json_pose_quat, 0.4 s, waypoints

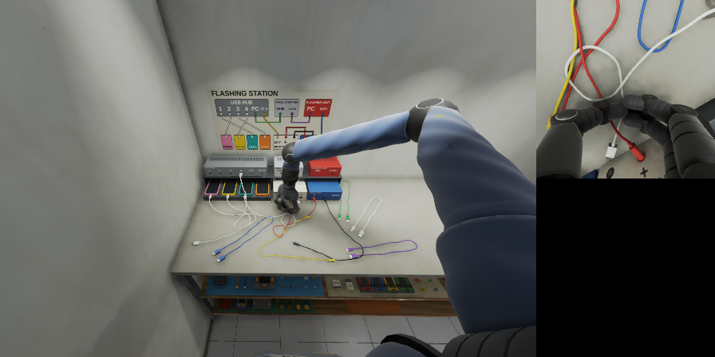R 746 -209 5, 1 1 -100, 75 66 1, 0, tips 0 -9 159, 15 6 161, -15 6 161. Base. Camera 142 -19 759, 75 -11 -65, -15 -99 0
{"arm": {"position": [0.746, -0.209, 0.005], "rotation": [0.001, 0.410, 0.912, 0.004], "gripper": 0.000, "thumb": [0.000, -0.009, 0.159], "index": [0.015, 0.006, 0.161], "middle": [-0.015, 0.006, 0.161]}, "base": [0.000, 0.000, 0.000]}

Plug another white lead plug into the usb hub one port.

{"arm": {"position": [0.746, -0.208, 0.004], "thumb": [0.000, -0.005, 0.157], "index": [0.015, 0.001, 0.159], "middle": [-0.015, 0.001, 0.159]}}
